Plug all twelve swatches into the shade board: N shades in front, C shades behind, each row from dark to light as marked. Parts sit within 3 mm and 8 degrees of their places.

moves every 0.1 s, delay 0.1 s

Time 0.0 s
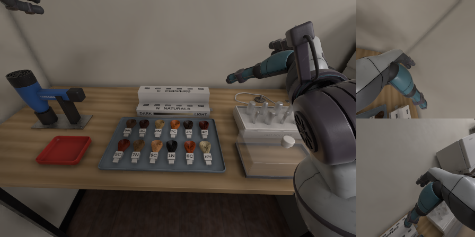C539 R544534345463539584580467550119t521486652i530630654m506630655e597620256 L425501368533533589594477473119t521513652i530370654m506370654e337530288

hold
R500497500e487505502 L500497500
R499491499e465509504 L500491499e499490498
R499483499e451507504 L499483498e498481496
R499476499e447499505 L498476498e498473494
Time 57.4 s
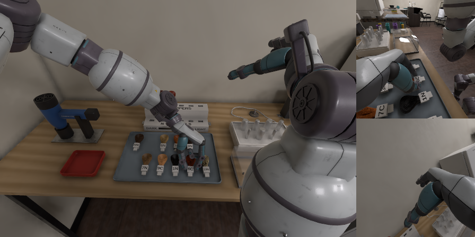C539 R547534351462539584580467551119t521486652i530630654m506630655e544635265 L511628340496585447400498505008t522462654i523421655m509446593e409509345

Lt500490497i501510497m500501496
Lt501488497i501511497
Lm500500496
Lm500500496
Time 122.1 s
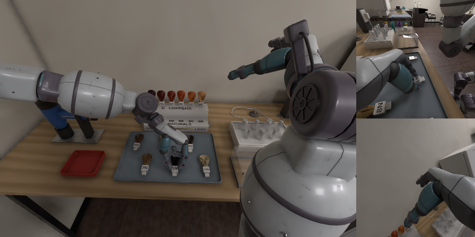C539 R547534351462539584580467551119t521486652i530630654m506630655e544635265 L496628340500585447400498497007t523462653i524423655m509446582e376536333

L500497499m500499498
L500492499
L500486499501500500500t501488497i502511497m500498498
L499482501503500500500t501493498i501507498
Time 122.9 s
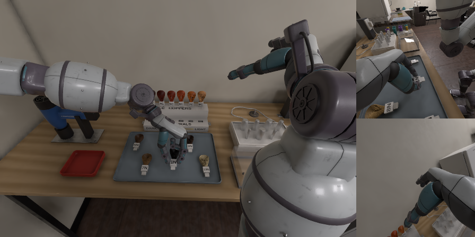C539 R547534351462539584580467551119t521486652i530630654m506630655e544635264 L494619343501592460400499497009t522463653i523423655m509444579e370531328

L477481534533499499500t501491498i501509498
L476485536534499499500t502490497i502510497m500499499e471504471
L477490536534500500500t502488497i502511497e474510473
L478495535534499500500t502487496i502512496
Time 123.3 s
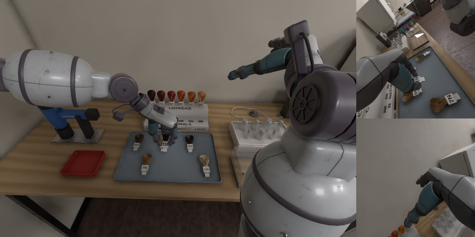C539 R547534351462538584580467551119t521486652i530630654m506630655e544635264 L485612358501600505400501496008t522462653i523423655m509445580e358528317

L480499535532499500500t502486496i502513496
L480499536531499500500
L481501534528500500500
L484502529525500499500
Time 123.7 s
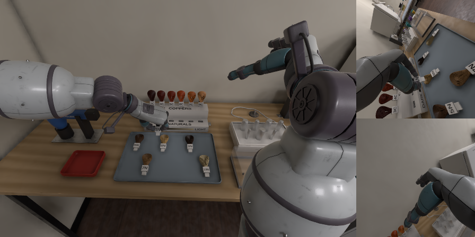C539 R547534351462539584580467551119t521486652i530630654m506630655e544635265 L476610375500587549400503495008t522462653i524424655m509444579e349533307

L486503527523499499500
L487503526522499500500
L489503525521499500500
L492504523517500500500
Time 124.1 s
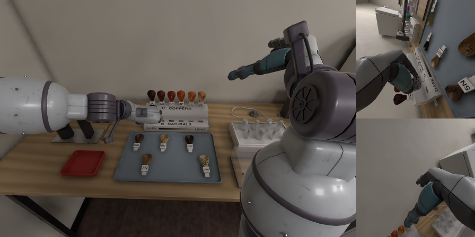C539 R547534351462539584580467551119t521486652i530630654m506630655e544635265 L470610388500566575400505496008t522462653i524424655m509444579e345538302

L494507520510500500500
L497508517505500500500t502488497i501511497m500500499
L499508512t502489497i501509497
L499507508t502494499i500505499
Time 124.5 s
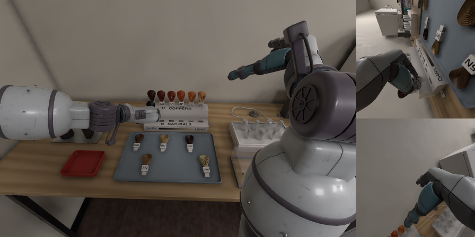C539 R547534351462539584580467551119t521486652i530630654m506630655e544635264 L467611397500553585400505496008t523462653i524424655m509444579e346540304

L499505504m500500501
L499503501
L500502500i501507498m500501502
hold
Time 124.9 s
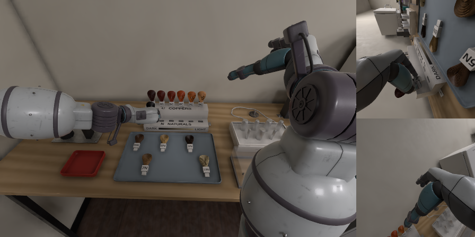C539 R547534351462539584580467551119t521486652i530630654m506630655e544635264 L467613399500552585400505496009t524462654i523422655m509444579e347540305

hold
hold
L499501500500501501500
L498503500499502502500t500494499i501505499m500500501
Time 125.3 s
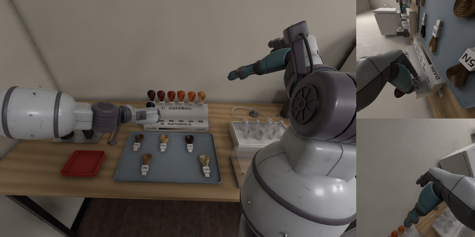C539 R547534351462539584580467551119t521486652i530630654m506630655e544635264 L467614399500552585400505496009t524463654i523423655m509445580e347540305

L497505500499503503500
L497505500499503503500m500500502
L498504500
L500503500
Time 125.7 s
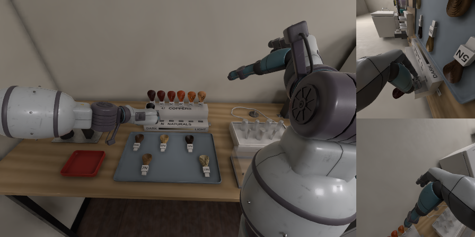C539 R547534351462539584580467551119t521486652i530630654m506630655e544635264 L466615399501553585400502500009t524463654i524423655m509445581e347540305

L500503500m500500501
L500502500
L500502500
L500502500
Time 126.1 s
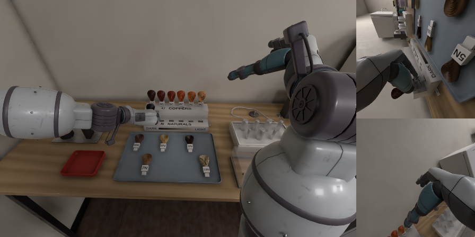C539 R547534351462539584580467551119t521486652i530630654m506630655e544635264 L466616399501553585400501500008t524463654i524423655m509445583e347540305

L500502500
L500502500
L500502500
L500500500t501494498i501506498
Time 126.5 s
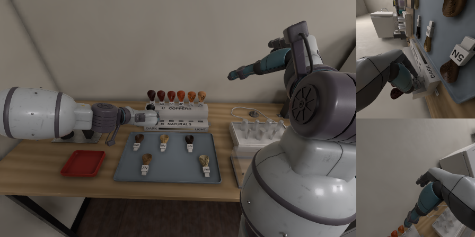C539 R547534351462539584580467551119t521486652i530630654m506630655e544635265 L466617399501553585400501500008t523463654i524423655m509445583e347540305

Lm500500499
L500500501
hold
hold
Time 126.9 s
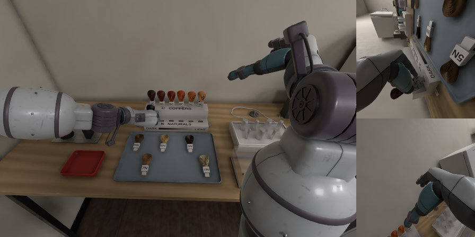C539 R547534351462539584580467551119t521486652i530630654m506630655e544635264 L466617399501553585400501500008t523463653i524423655m509445582e347540305

hold
Lt500495499i500505499
L500501500499499500500m500500501
hold
L500502501498498499500
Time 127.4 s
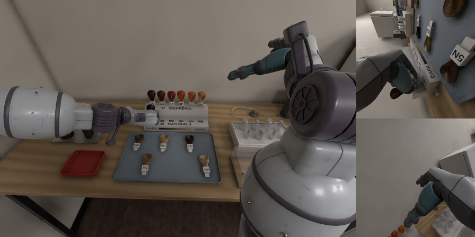C539 R547534351462539584580467551119t521486652i530630654m506630655e544635264 L466617399500554584400501500009t523463653i523423655m509445582e348540306

L500502501498498499500
L500500500500500500500i501506499
L500500500500500500500t502493498i501507498m500500499
L500500501500500500500t502493499
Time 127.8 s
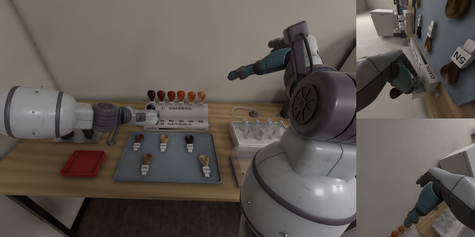C539 R547534351462539584580467551119t521486652i530630654m506630655e544635264 L466617399500555584400502499009t522463653i523423655m509445583e348540306

Lm500500498
hold
hold
L500500500i501505499
L500497500t501495499i501504499m500500501
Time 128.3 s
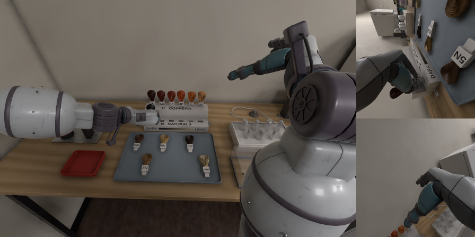C539 R547534351462539584580467551119t521486652i530630654m506630655e544635264 L466617399500555584400502498008t523463654i524423655m509445581e348540306

L500494500m500500502
L500494500500499500500i500505499
L500496499
Lm500500501
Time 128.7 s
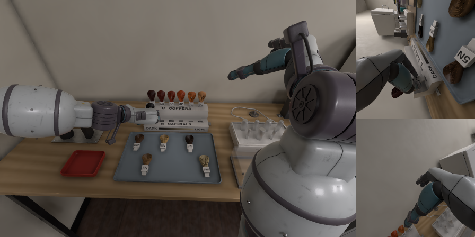C539 R547534351462539584580467551119t521486652i530630654m506630655e544635264 L466615399499555583400502497009t523463654i523423655m509445583e347539306

L500499500
hold
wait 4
L500502500501499501500
L500503499
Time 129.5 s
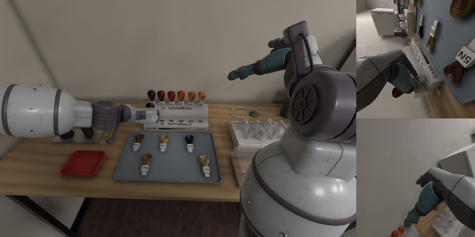C539 R547534351462539584580467551119t521486652i530630654m506630655e544635264 L466615399499555584400502497009t523463654i523423655m509445583e347539305

L501503499
L500502500
L500502500
L500502500
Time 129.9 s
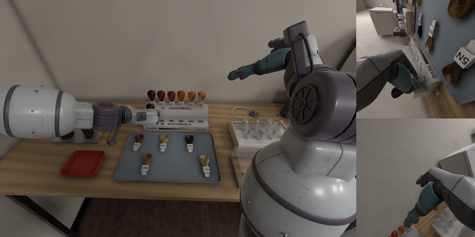C539 R547534351462539584580467551119t521486652i530630654m506630655e544635264 L466616399498554584400501497009t523463654i523423655m509445583e348539306

L500502500
L500502500
L500502500
L500502500
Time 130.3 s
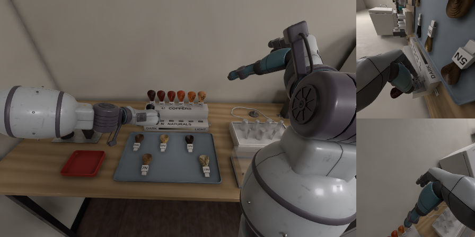C539 R547534351462539584580467551119t521486652i530630654m506630655e544635264 L466617399498554584400501497009t523463654i523423655m509445583e348540306

hold
hold
L500500500
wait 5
L500501501t500494498i501506498
L500503501499500500500i501507498m500500499
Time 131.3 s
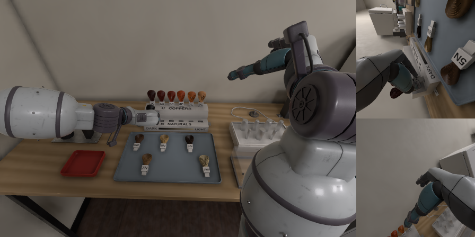C539 R547534351462539584580467551119t521486652i530630654m506630655e544635264 L466617399498554584400501497008t523463654i523423655m509445583e348540306

L500505500498499500500t500493498
L499506500t501492498i501508498m500500498
L499507501499499500500t502491498i501509498m500499497
L499507501t502489497i501510497
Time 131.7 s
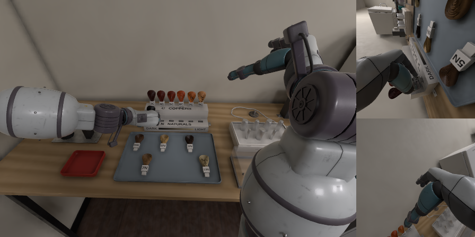C539 R547534351462539584580467551119t521486652i530630654m506630655e544635265 L466619399497556583400501496008t522462653i523423655m509445582e349540307

L499506501499499499500i502512497
L499506501t503487497i502513496m500500499
L499505501499500500500
hold
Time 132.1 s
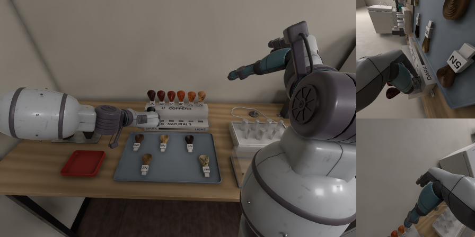C539 R547534351462539584580467551119t521486652i530630654m506630655e544635265 L466620399497556583400502495008t522462653i524424655m509444579e349540308

hold
L500503501498499499500
L500503502497498498500
L499503502497498498500
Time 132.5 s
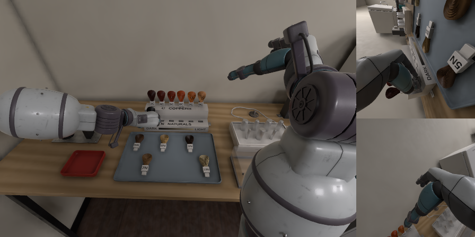C539 R547534351462539584580467551119t521486652i530630654m506630655e544635265 L466620399497558582400503494008t522462653i524424655m509444579e349540308

L499503501497499498500
hold
L500503501
hold
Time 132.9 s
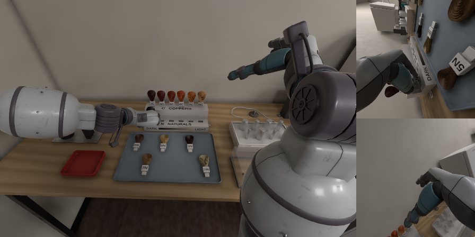C539 R547534351462539584580467551119t521486652i530630654m506630655e544635265 L466620399497560580400505493008t522462653i524424655m509444579e349540308

Lt504486496m500500499
Lt503489498i501509498
L500502501t501496499i500503499m499500500
L500501501t500501500i500499500m500500501
hold
Lt500501500i500499500
L500500501
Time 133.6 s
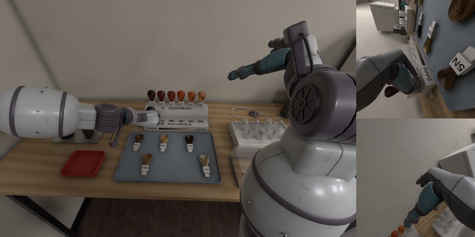C539 R547534351462539584580467551119t521486652i530630654m506630655e544635264 L466620399497560580400505493011t521464653i523422655m509444579e349539308

L500499500t500503500i499497500
L500496496t500506500i499493500m500500502
L500493491499500500500m500503505
L501489488497500500500t500503500m499502509
L502487486495500500500t500500499m499501509
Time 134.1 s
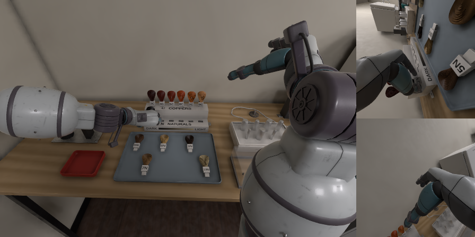C539 R547534351462539584580467551119t521486652i530630654m506630655e544635264 L466619397497561579400505493018t521469654i523416655m509445582e348539307

L507488488490500501500t500499500m500499507
L512490491485501501500
L516491492482501501500m500499502
L520491490480501500500m500500502e518475519
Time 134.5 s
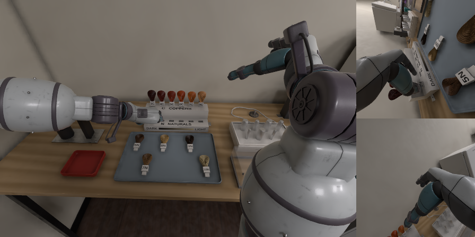C539 R547534351462539584580467550119t521486652i530630654m506630655e544635265 L469615392497571571400504493019t521469653i523415655m509446591e349535307

L524491489479502500500e524465523
L525491488478502501500m500500501e530461526
L525492489477501501500e530471525
L526494489477501501500e527488524
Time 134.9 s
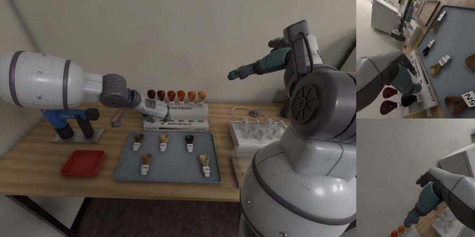C539 R547534351463539584580467550119t521486652i530630654m506630655e544635265 L478611387499588548400502495018t521469653i523415655m509446593e358522316

L526498488476501501500e526500524
L529501486473501500500e531503527
L532504485470501500500
L534508484468502500500
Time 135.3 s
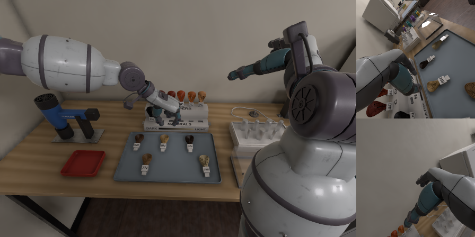C539 R547534351463539584580467550119t521486652i530630654m506630655e544635265 L489610380499599515400499496019t521469653i523415655m509446593e369519326

L534512484468502501500
L529515486469502500500
L523516490473501500500
L515517494481501500500
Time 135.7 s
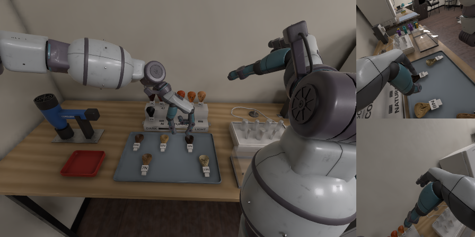C539 R547534351463539584580467550119t521486652i530630654m506630655e544635264 L503614372498596470400498500018t521469653i523415655m509446593e387524339

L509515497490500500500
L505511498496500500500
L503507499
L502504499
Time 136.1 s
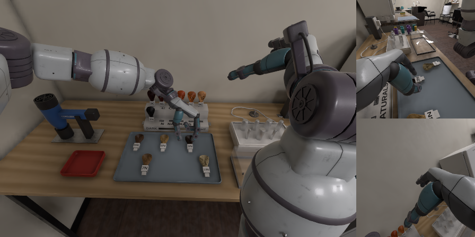C539 R547534351463539584580467550119t521486652i530630654m506630655e544635264 L508620369498588453400498502018t521469653i523415655m509446593e396531344

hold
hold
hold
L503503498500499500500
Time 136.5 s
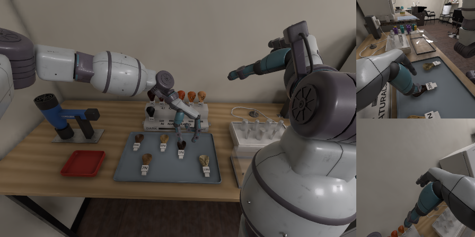C539 R547534351462539584580467551119t521486652i530630654m506630655e544635264 L509621369498588453400498502018t521469653i523415655m509446593e396531344

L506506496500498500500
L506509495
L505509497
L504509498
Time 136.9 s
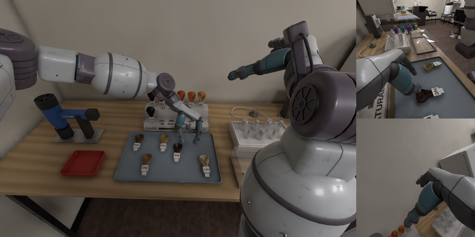C539 R547534351462539584580467551119t521486652i530630654m506630655e544635264 L510623368498588453400498500018t521469653i523415655m509446593e397532345

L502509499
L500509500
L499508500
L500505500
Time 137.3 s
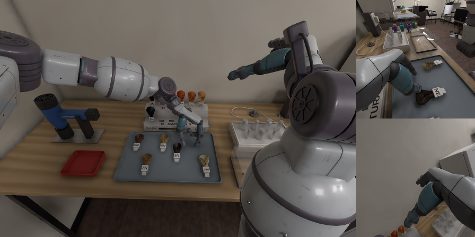C539 R547534351462539584580467551119t521486652i530630654m506630655e544635264 L511627367498588453400498500018t521469653i523415655m509446593e398534345

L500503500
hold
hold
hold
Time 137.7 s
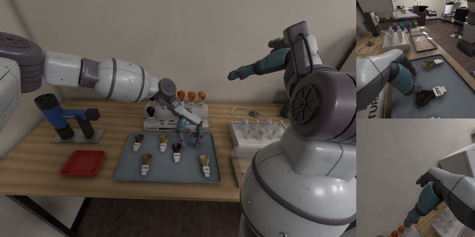C539 R547534351462539584580467551119t521486652i530630654m506630655e544635265 L511628368499588453400498500019t522469654i523415655m509446593e398534346

L500493500t499502499i499498500
L499484499i499497500
L495480497499499500500t500501500i500498500
L489483494498498500500
L481487489498498500500
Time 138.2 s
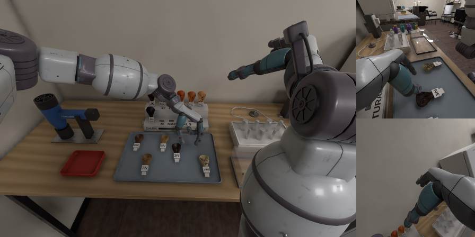C539 R547534351462539584580467551119t521486652i530630654m506630655e544635264 L511623367499588453400498500021t521471653i522413655m509446593e396532344

L474491485497497500500i500501500
L471498484496497500500
L473503485496497500500
L478507487497498500500
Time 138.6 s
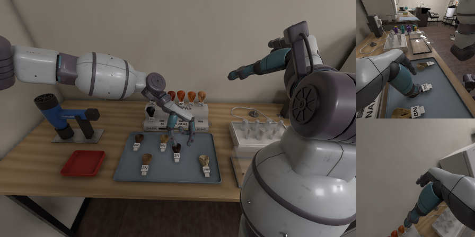C539 R547534351462539584580467551119t521486652i530630654m506630655e544635264 L501619361501586449400498495021t521471653i523413655m509446593e385530339

L484506491
L491504495499500500500
hold
hold
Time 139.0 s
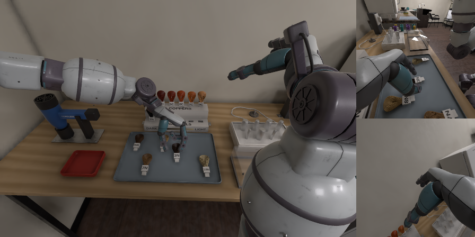C539 R547534351462539584580467551119t521486652i530630654m506630655e544635264 L494621357502585447400498493021t521471653i523413655m509446593e379532335

hold
L503503498500501500500
L506506495500502500500
L506508495
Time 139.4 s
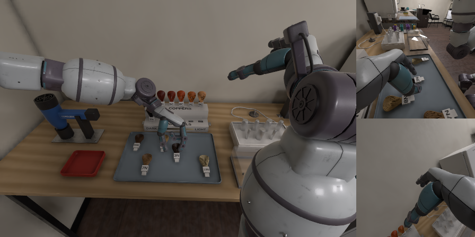C539 R547534351462539584580467551119t521486652i530630654m506630655e544635264 L494622357502585447400498494021t521471653i523413655m509446593e379532335

L505508496
L503509498
L501509499
L500509500
